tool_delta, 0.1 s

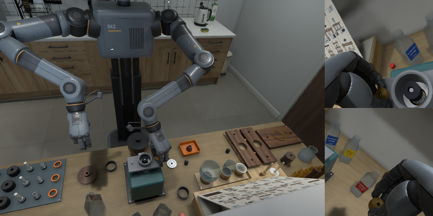R -250 620 446, -1 100 0, 26 1 -97, 17, tips 17 29 123, 25 61 124, 6 63 124, -14 43 56. L 38 703 443, 0 100 0, -67 0 75, 16, tips 17 -30 123, 25 -64 124, 6 -62 124, -13 -40 59. Base. Camera 915, 6 68 73, 100 -8 0

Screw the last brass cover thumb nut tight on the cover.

R500500499500500500485t501513496i500495498m500493497r500500500 L499499499500500545485t501483495i499508498m500507497r500499499 B500500500
